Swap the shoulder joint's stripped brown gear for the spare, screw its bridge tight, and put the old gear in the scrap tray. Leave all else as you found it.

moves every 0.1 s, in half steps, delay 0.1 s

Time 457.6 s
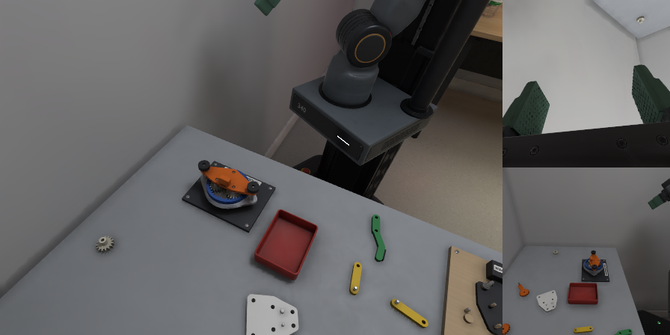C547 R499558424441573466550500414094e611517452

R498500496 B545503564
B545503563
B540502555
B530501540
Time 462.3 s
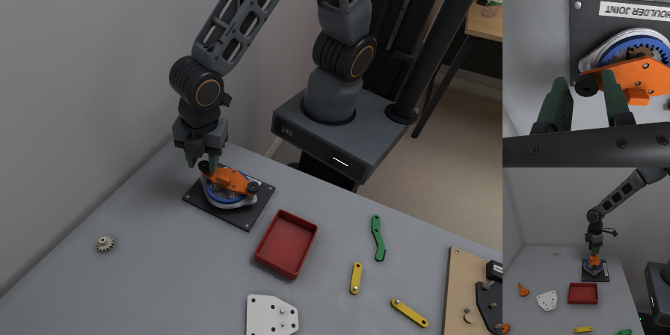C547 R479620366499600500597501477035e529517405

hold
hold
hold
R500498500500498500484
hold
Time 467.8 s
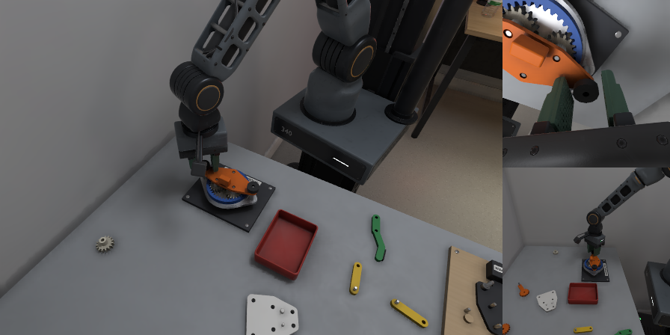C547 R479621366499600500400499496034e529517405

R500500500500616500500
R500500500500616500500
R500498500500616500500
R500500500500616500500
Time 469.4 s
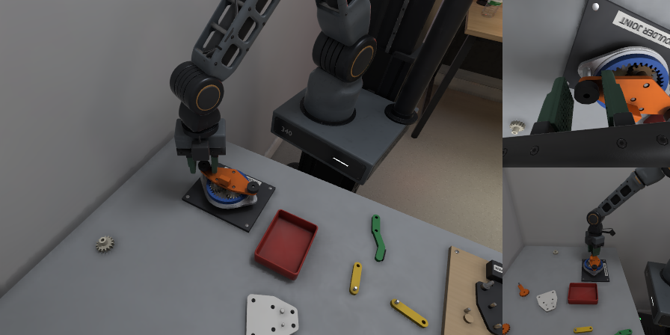C547 R479621366499600500599501485034e529517405

R500500500500608500500
R500500500500570500500
R500498500500528500500
hold
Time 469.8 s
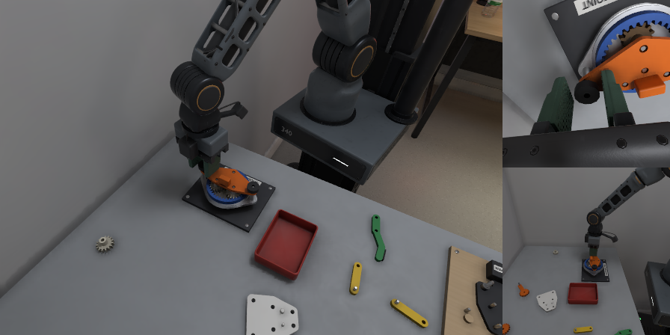C547 R479621366499600500578501438034e529517405

R500500500
R500502500500498500485
hold
R500502500
R500502500500498500500
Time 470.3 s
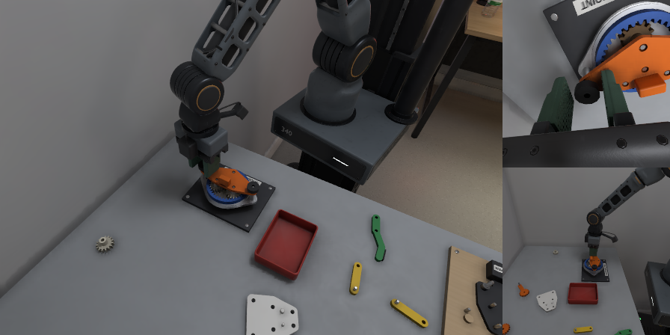C547 R479621366499600500579501438034e529517405

R500500500500490500500
R498500500500452500500
R500500500500410500500
R500500500500388500500
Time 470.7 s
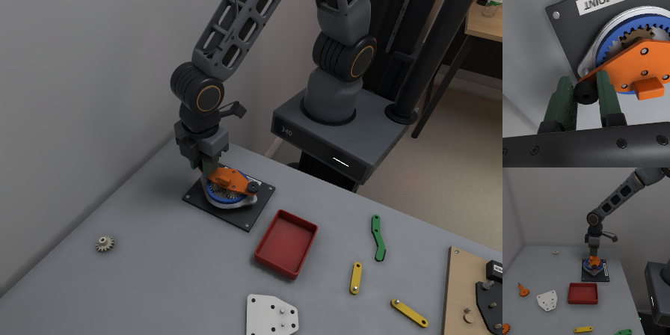C547 R479621366499600500590501457025e529517405

R500500500500384500490
R500500500500384500500
R500500500500384500500
R500500500500384500500
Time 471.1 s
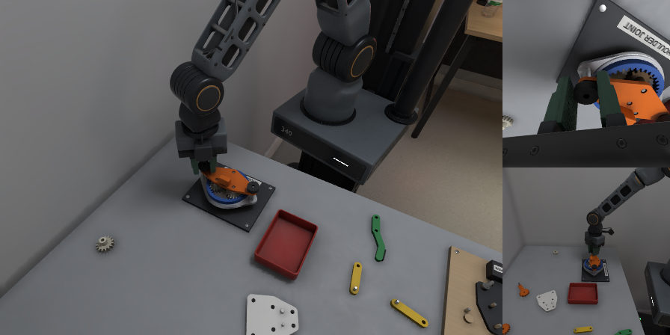C547 R479621366499600500596501528025e529517405

R500500500500384500500
R500500500500384500500
R502500500500384500500
R502500500500384500500
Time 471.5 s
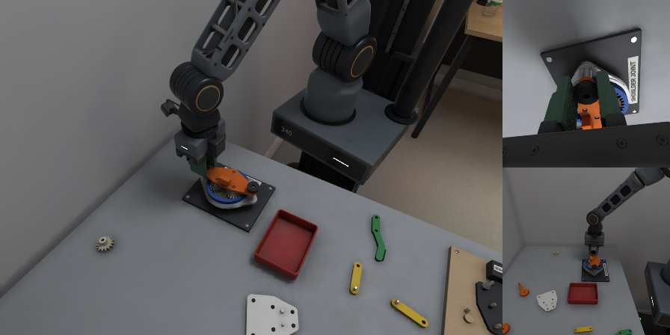C547 R479621366499600500544500590025e529517405

R502500502500384500500
R502500502500384500500
R502500502500384500500
R502500502500384500500
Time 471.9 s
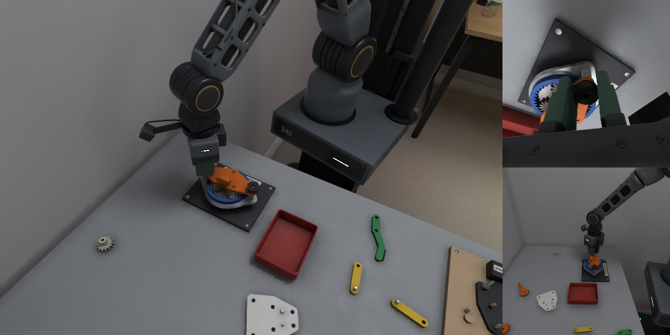C547 R479621365499600500463500593025e529517405

R502500502500384500500
R502500502500384500500
R502500502500384500500
R500500502500384500500
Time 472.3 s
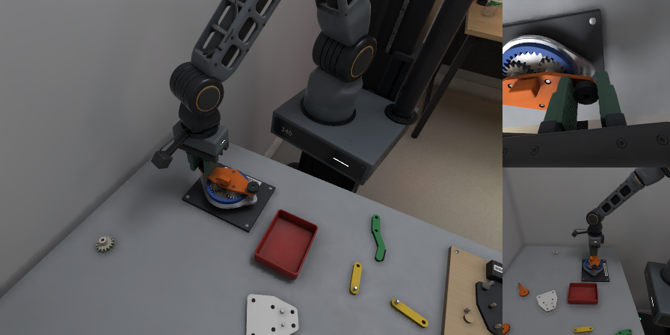C547 R479621365499600500403499525025e529517405

R500500504500386500500
R500500504500384500500
R500500504500384500500
R500500502500384500500
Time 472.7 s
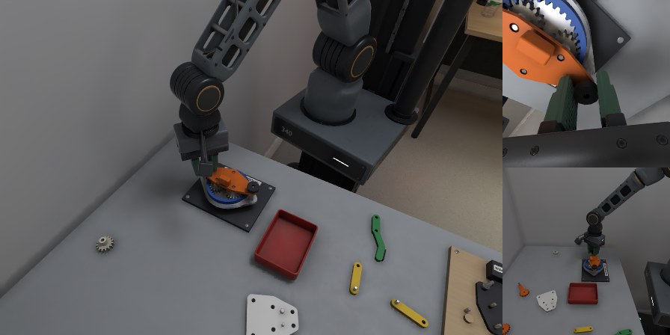C547 R479621365499600500416499445025e529517405

R500500502500384500500
R500500502500384500500
R498500502500384500500
R498500502500384500500
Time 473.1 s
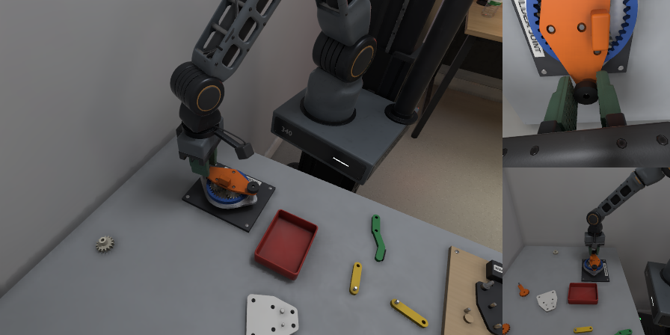C547 R479621365499600500484500401025e529517405

R498500502500392500500
R498500502500430500500
hold
hold
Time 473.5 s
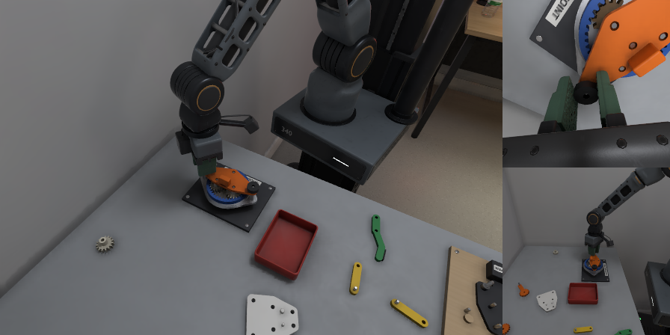C547 R479621366499600500544500410025e529517405

hold
R498500502500500500515
R498500502500500500509
hold
hold
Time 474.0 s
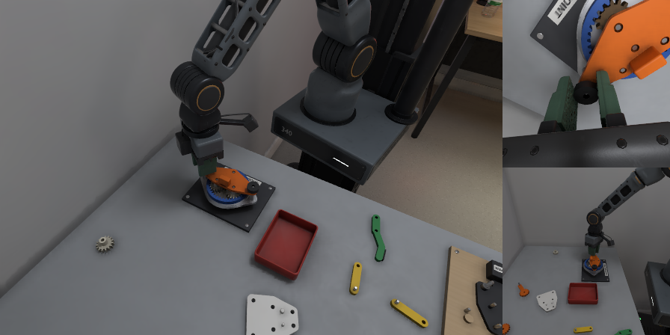C547 R479621366499600500545500411033e529517405

hold
hold
R500500500500526500500
R500500498500570500500
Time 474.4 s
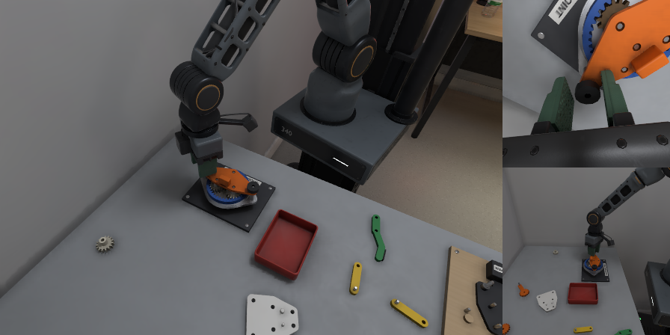C547 R479621366499600500543500410034e529517405

R500500500500602500500
R500500500500614500500
R500500500500616500500
R500498500500616500500
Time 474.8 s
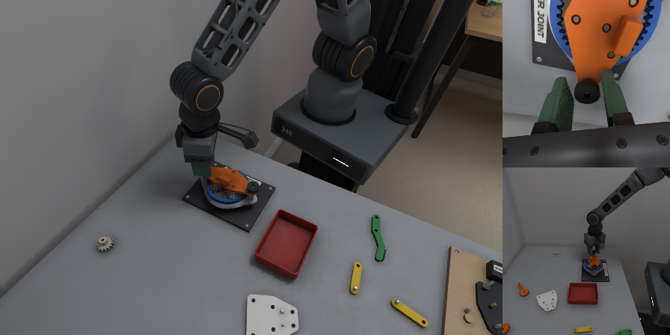C547 R479621366499600500473500404034e529517405

R500500500500616500500
R500500500500616500500
R500500500502616500500
R500500500500616500500
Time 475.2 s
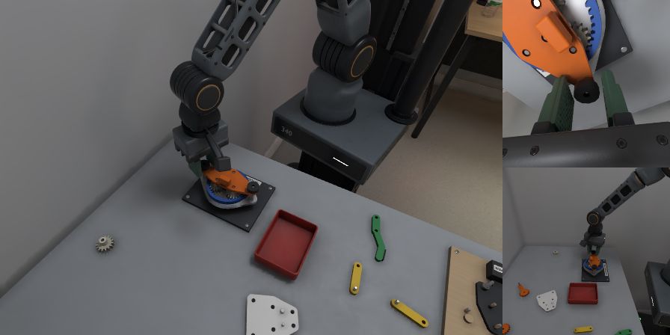C547 R479621366499600500411499455034e529517405

R500500500500618500500
R500500500500616500500
R500500500500616500500
R500500500500616500500
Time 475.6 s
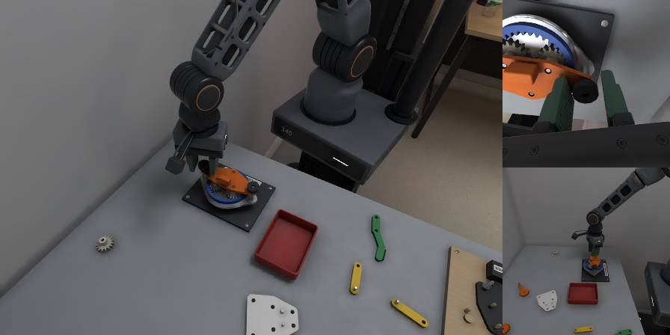C547 R479621366499600500404499526034e529517405

R500500500500616500500
R500500500500616500500
R500500500500616500500
R500500500500616500500
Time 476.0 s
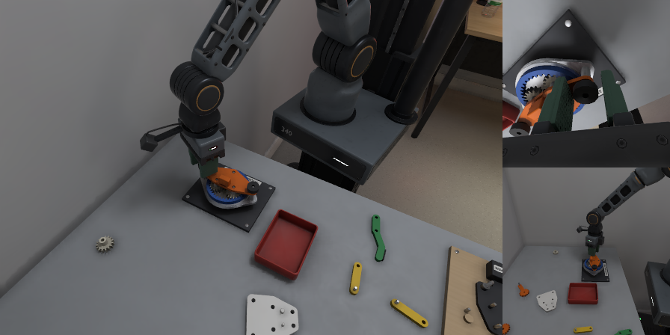C547 R479621366499600500464499593034e529517405

R500500500500616500500
R500500500500616500500
R500500500500616500500
R500500500500616500500
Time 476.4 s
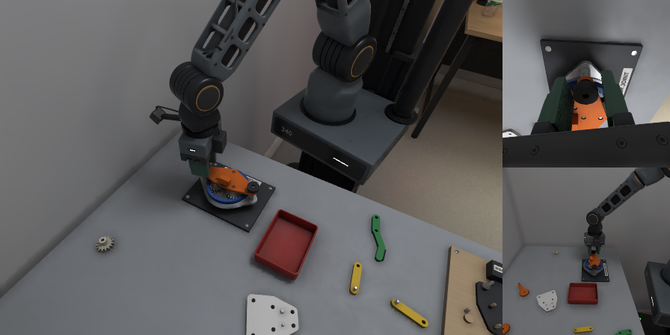C547 R479621366500600500545500589034e529517405

R500500500500616502500
R500498500500616502500
R500498500500616500500
R500500500500616500500
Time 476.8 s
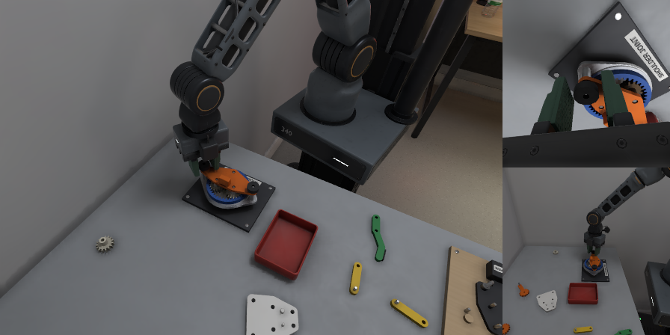C547 R479621366499600500596501527034e529517405

R500502500500616500500
R500500500500616500500
R500500500500592500500
R500500500500546500500
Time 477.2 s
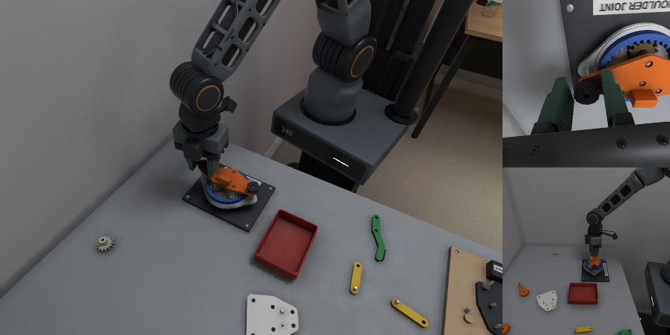C547 R479621366499600500585501448034e529517405

R500500500500512500500
hold
hold
R500500500500500500486
R500500500500498500500
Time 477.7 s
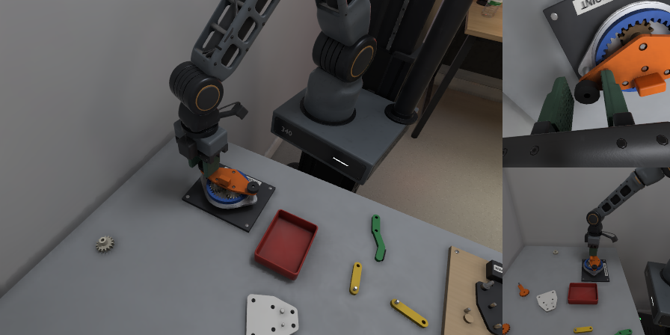C547 R479621366500600500579501438034e529517405

hold
R500500500500490500500
R500500500500452500492
R500500500500410500500
